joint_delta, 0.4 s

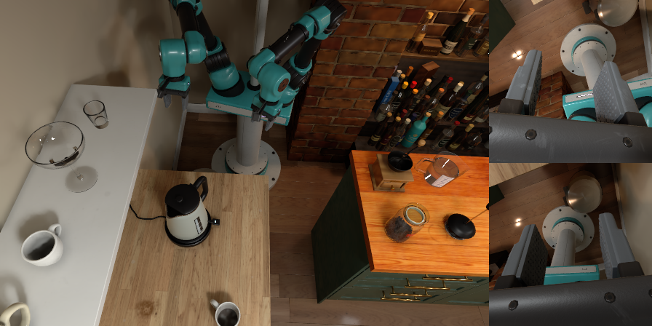R joints -25 21 84 -23 72 25, 616 -168 352, 23 4 -97, 7 -100 -2, 52. L joints -26 18 94 -18 67 10, 570 141 306, 15 -10 -98, -38 -93 4, 52. Camera 1350 230 1193, -55 -10 -83, -25 97 5

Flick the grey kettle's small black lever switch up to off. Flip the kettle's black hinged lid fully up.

R511564466469384491500 L551584460524385329500
